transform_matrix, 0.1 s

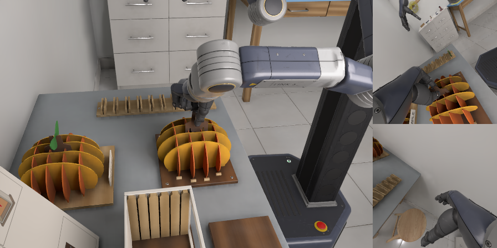R 500 -138 252, 0 0 -100, 100 0 0, 96, tips 15 -12 123, 21 106 124, 4 106 125, -13 107 122, -28 104 102. L 446 316 116, 1 -10 -100, -20 97 -10, 0, tips 15 -40 124, 17 -53 126, 6 -45 64, -10 -42 57, -22 -41 52. Base. Camera 530 898 539, -8 -80 -60, -100 8 3
right matrix: 0.000 1.000 -0.001 0.500 1.000 0.000 -0.001 -0.138 -0.001 -0.001 -1.000 0.252; gripper: 0.096; thumb: 0.015 -0.012 0.123; index: 0.021 0.106 0.124; middle: 0.004 0.106 0.125; ring: -0.013 0.107 0.122; little: -0.028 0.104 0.102
left matrix: -0.979 -0.201 0.014 0.446 -0.202 0.975 -0.098 0.316 0.006 -0.098 -0.995 0.116; gripper: 0.000; thumb: 0.015 -0.040 0.124; index: 0.017 -0.053 0.126; middle: 0.006 -0.045 0.064; ring: -0.010 -0.042 0.057; little: -0.022 -0.041 0.052
base: 0.000 0.000 0.000

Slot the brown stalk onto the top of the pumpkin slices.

right matrix: 0.000 1.000 -0.002 0.501 1.000 0.000 -0.001 -0.137 -0.001 -0.002 -1.000 0.252
left matrix: -0.979 -0.202 0.012 0.447 -0.202 0.975 -0.096 0.316 0.008 -0.096 -0.995 0.111; gripper: 0.001; thumb: 0.016 -0.046 0.122; index: 0.018 -0.046 0.123; middle: 0.006 -0.044 0.065; ring: -0.010 -0.042 0.058; little: -0.021 -0.041 0.053
